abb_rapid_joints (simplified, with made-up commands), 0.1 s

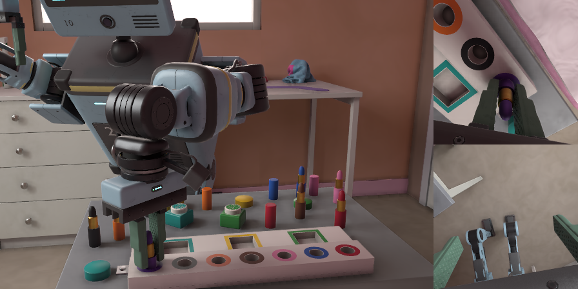R joints 163 34 -78 96 -57 115 -108, 455 -166 302, 0 0 -100, 0 -100 0, 110. L joints 139 22 -101 44 -79 91 -99, 720 267 44, 0 0 -100, 87 -50 0, 18. Torso joints 187. Base. Camera 1234 485 346, -94 -22 -25, -22 98 -1
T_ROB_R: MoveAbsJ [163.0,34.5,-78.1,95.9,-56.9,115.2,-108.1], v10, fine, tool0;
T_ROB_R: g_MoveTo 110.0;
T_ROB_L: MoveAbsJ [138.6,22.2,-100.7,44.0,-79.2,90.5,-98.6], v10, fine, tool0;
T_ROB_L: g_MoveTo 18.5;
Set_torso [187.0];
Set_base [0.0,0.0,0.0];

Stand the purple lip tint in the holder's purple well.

T_ROB_L: MoveAbsJ [138.3,22.3,-100.7,44.1,-79.3,90.2,-98.6], v40, fine, tool0;
T_ROB_L: g_MoveTo 0.0;
Set_base [0.0,-0.1,0.0];
